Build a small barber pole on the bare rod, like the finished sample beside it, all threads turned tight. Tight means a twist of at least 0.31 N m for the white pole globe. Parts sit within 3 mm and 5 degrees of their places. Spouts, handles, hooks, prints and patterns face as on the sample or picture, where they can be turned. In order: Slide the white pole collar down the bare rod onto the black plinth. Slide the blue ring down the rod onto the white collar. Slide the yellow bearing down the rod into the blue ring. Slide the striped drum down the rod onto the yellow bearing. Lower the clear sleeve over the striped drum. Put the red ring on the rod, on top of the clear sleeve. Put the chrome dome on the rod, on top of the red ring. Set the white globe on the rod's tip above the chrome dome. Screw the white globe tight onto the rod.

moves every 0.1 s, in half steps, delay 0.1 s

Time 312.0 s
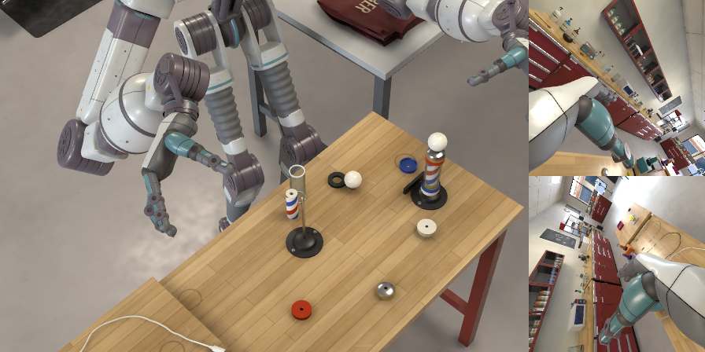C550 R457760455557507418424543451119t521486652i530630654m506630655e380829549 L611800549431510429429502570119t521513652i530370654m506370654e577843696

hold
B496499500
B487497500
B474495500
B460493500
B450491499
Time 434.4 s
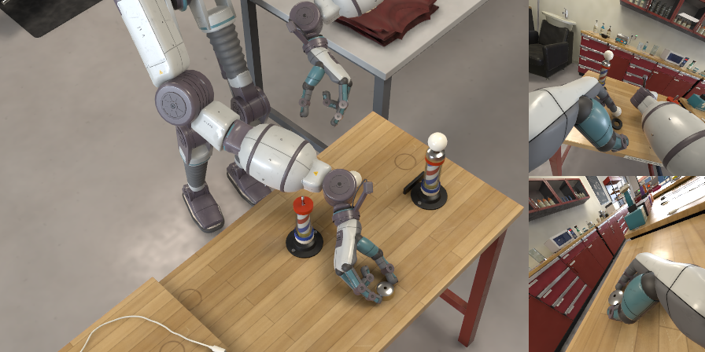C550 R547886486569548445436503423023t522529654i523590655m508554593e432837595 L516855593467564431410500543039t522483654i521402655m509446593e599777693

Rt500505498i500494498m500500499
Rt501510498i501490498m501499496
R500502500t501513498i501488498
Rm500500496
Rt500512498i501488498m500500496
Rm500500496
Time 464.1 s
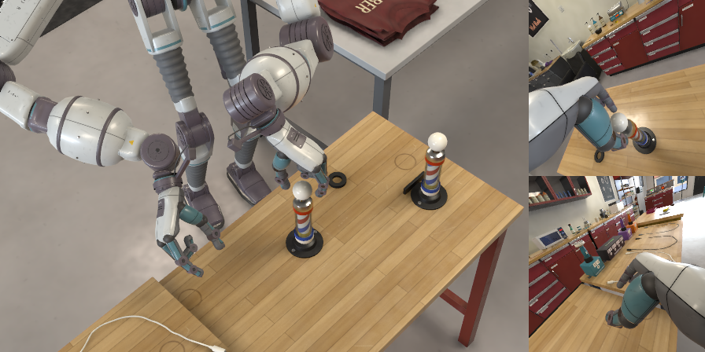C550 R449855489566564460448501415038t521518653i521598655m509554593e324797576 L503838521500600500406500533036t521481653i521403654m509446593e509828631

Lt500495500i501505500
Lt500496500i501505500
L500502500t500496500
Lt500496500i500504500
Lt500500499i500504500
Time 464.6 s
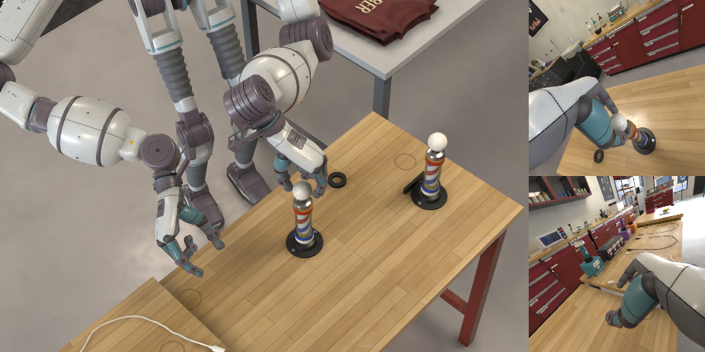C550 R449855489566564460448501415038t521518653i521598655m509554593e324797576 L503838521500600500406500533026t521475654i522411655m509446593e509828631

L500500500500502500500i500504500
L500500500500510500500t500496499i500502499
L500500500500518500500t501488498i501508498m500500497e505512514
L500500500500530500500t501481497i502515496m500501496e495522524
L500500500498540499500t501480496i502517496e487528530
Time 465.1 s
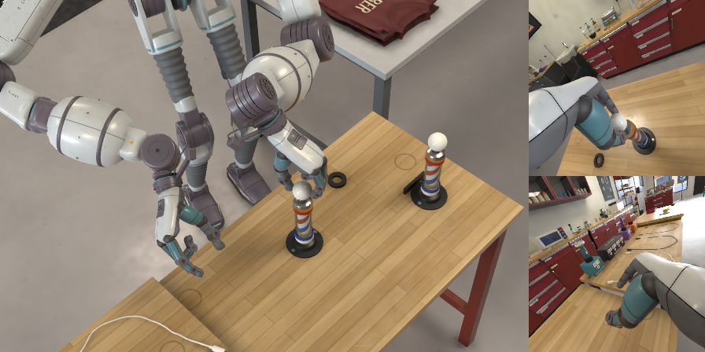C550 R449855489566564460448501415038t521518653i521598655m509554593e324797576 L503839521500600500408500540023t522473653i522414654m509446593e510829632

L503498500498542499500m500500496e479530534
L503500500500542500500m500500496e467530530
L503500500500544500500m500500496e454530528
L503498500498542499500m500500496e442528526
L503498500498534499500e444520520
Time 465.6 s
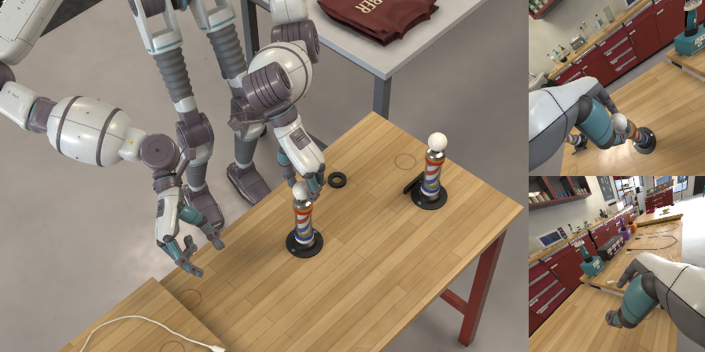C550 R449855489566564460448501415038t521518653i521598655m509554593e324797576 L503839521500600501433499574021t522472653i523415654m509446585e502837640

L503500500498524499500m500500496e455512513
L503500500498512499500
Lm500499497
hold
hold
L500498500t499490498i501508498
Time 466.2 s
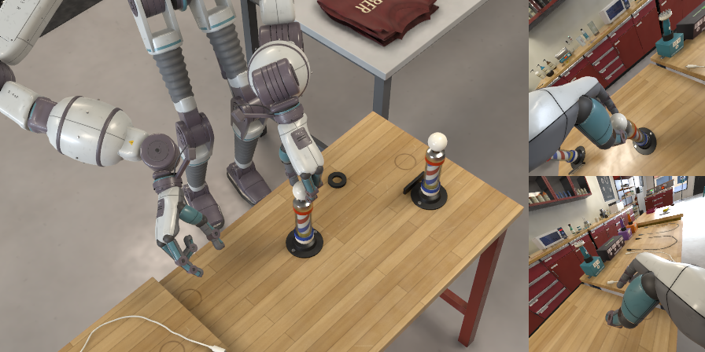C550 R449855489566564460448501415038t521518653i521598655m509554593e324797576 L503839521500600500445500584022t523472653i523415654m509445580e493840642

L500496500t500501500i500501500m500501501
Li500499500
Lt500501500
Li500499500
L500500500500498500500t500501500i500499500
L500502500500484500500t500505500i499495500e508496493
L498502499499466502500t499500500i500500501m500499512e525490487
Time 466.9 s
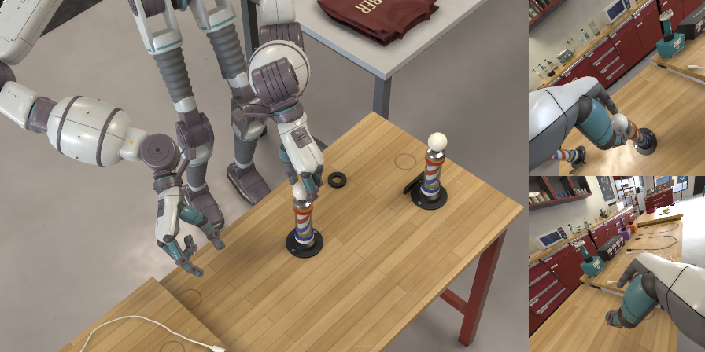C550 R449855489566564460448501415038t521518653i521598655m509554593e324797576 L503838521501600500444500583025t523475653i522412654m509446581e493840642

L500502500499444502500i500503500e543478473
L500500500502428501500t499498500e548462456
L500500500502420501500i500506500e544450443
L501498498500422500500t500493499i501506499m499500500e509452442
L500498500501436498500t501486498i502513498m500501496e436474459
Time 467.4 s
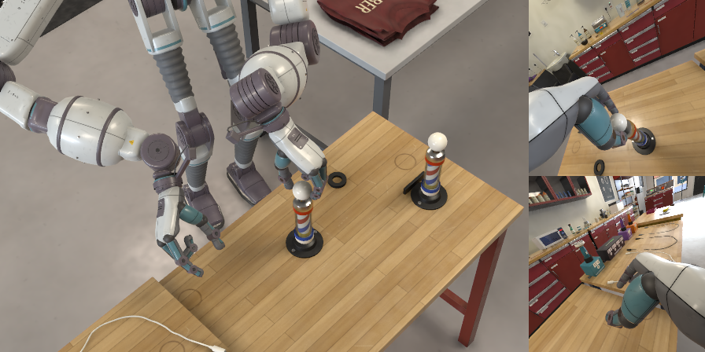C550 R449855489566564460448500415038t521518653i521598655m509554593e324797576 L503838521500600499410500543026t522476653i522413655m509445593e503832634

L497498500503454500500t502479496i503517495e390490476
L497498500502474501500m500500496
Lt503479496i502518495m500500496
L500498500t503481496m500500496
Lm500500496
